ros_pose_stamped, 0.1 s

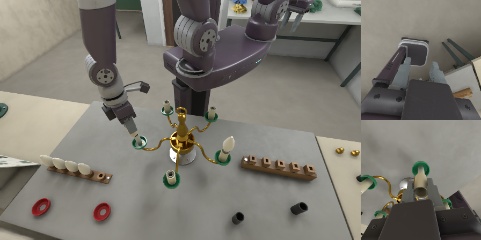R 54 -469 229, 2 5 -100, -100 0 -2, 27. L 72 411 330, 0 0 -100, 100 -5 0, 42. Base. Camera 445 -539 670, -52 38 -76, 61 79 -3
right_pose: {position: {x: 0.0543, y: -0.4694, z: 0.2287}, orientation: {x: -0.706, y: 0.708, z: 0.009, w: 0.023}}
right_gripper: {position: 0.0269}
left_pose: {position: {x: 0.0716, y: 0.4111, z: 0.3300}, orientation: {x: 0.726, y: 0.688, z: -0.002, w: 0.000}}
left_gripper: {position: 0.0422}
base: {forward: 0.0000, left: 0.0000, turn_left: 0.000}

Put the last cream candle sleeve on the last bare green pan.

right_pose: {position: {x: 0.0536, y: -0.4647, z: 0.2188}, orientation: {x: -0.706, y: 0.708, z: 0.009, w: 0.025}}
right_gripper: {position: 0.0013}
base: {forward: 0.0001, left: 0.0001, turn_left: 0.000}
